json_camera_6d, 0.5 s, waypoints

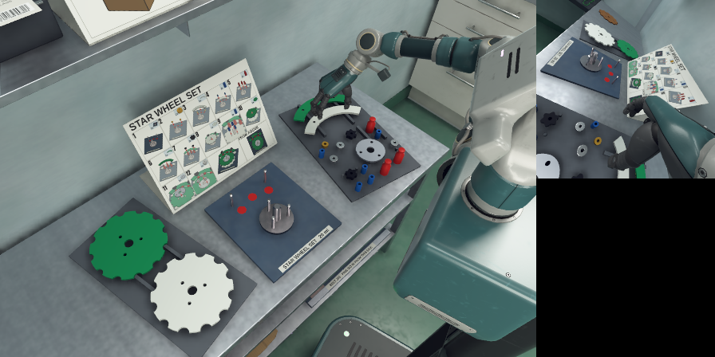R 193 -207 1231, 1 60 80, -92 31 -22, 81, tips 15 -2 124, 23 92 125, 6 96 125, -10 40 67, -21 39 60. Base. Camera 1812, 1 -59 -80
{"arm": {"position": [0.193, -0.207, 1.231], "rotation": [0.382, 0.740, -0.553, -0.924, 0.311, -0.222], "gripper": 0.081, "thumb": [0.015, -0.002, 0.124], "index": [0.023, 0.092, 0.125], "middle": [0.006, 0.096, 0.125], "ring": [-0.010, 0.040, 0.067], "little": [-0.021, 0.039, 0.060]}, "base": [0.000, 0.000, 0.000]}

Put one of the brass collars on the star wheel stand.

{"arm": {"position": [0.193, -0.193, 1.254], "rotation": [0.382, 0.740, -0.554, -0.924, 0.311, -0.222], "gripper": 0.038, "thumb": [0.015, 0.020, 0.124], "index": [0.024, 0.068, 0.125], "middle": [0.007, 0.073, 0.125], "ring": [-0.010, 0.040, 0.066], "little": [-0.021, 0.038, 0.060]}, "base": [0.000, 0.000, 0.000]}
